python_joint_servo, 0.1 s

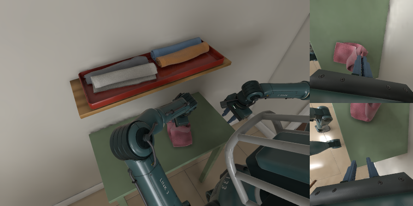R joints 122 61 -101 128 -76 87 -24, 367 -211 151, 18 5 -98, 98 1 18, 30. L joints 135 11 -124 101 111 -57 153, 474 15 147, 36 -3 -93, 90 -24 36, 4. Torso joints 250. Base. Camera 53 316 836, 60 -29 -75, -44 -90 -1
right.servo_j([2.124, 1.057, -1.770, 2.240, -1.326, 1.511, -0.415])
right.gripper.move(0.030)
left.servo_j([2.357, 0.189, -2.168, 1.771, 1.938, -0.994, 2.675])
left.gripper.move(0.004)
torso.move(0.250)
base.move(0.000, 0.000, 0.000)

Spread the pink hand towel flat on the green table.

right.servo_j([2.123, 1.057, -1.771, 2.240, -1.327, 1.510, -0.415])
left.servo_j([2.300, 0.160, -2.212, 1.716, 1.902, -0.946, 2.660])
left.gripper.move(0.005)
